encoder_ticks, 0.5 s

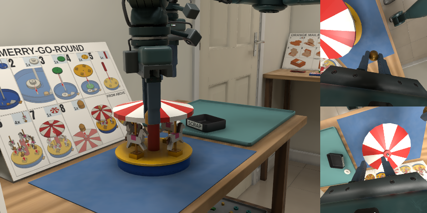R joints 91 12 -85 77 -90 95 -115, 501 -15 199, -1 -1 -100, 0 100 -1, 44. L joints 105 41 -112 113 96 -74 119, 411 154 149, 0 -1 -100, -77 64 0, 25. Torso joints 404. Base. Camera 56 610 293, 58 -79 -22, -81 -59 -1
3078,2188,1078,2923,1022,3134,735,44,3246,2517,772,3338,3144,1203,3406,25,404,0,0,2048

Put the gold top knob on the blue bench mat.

3083,2085,1076,2819,1017,3128,733,44,3169,2564,703,3371,3023,1284,3345,0,407,0,0,2048
